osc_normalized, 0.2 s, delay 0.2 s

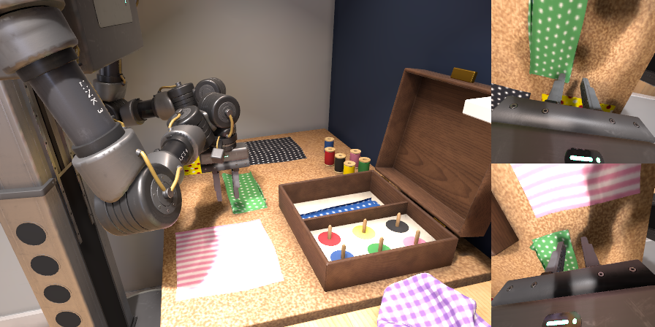R 313 -20 47, 1 -7 -100, -99 -14 0, 30. L 291 144 48, 2 -14 -99, -99 -14 0, 30. Camera 346 -706 461, 2 90 -44, 100 -5 -6

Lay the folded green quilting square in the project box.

[0.041, 0.001, -0.066, 0.013, 0.001, -0.001, 0.45, 0.041, 0.005, -0.064, 0.016, 0.002, 0.001, 0.40]
